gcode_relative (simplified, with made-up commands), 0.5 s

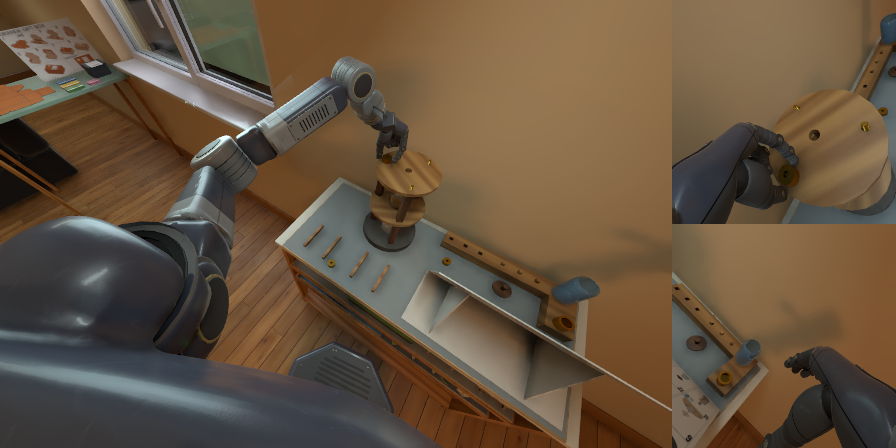R 392 -572 300, 0 0 -100, 100 0 0, 96, tips 15 -12 123, 21 106 124, 4 106 125, -13 107 122, -28 104 102. L 625 96 321, 0 0 -100, -74 68 0, 6, tips -2 -32 124, 30 -61 125, 7 -45 69, -10 -42 62, -21 -41 56. Base. Head 23 55. Camera 100 27 724, 53 23 -82, 39 -92 0

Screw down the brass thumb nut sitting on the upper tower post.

T2 G91 G1 X0.0 Y0.0 Z0.0 A0.0 B0.0 C0.0 S8.4
T2 M100 (thumb) 14.6 -3.5 -1.3
T2 M100 (index) -12.8 4.0 -1.6
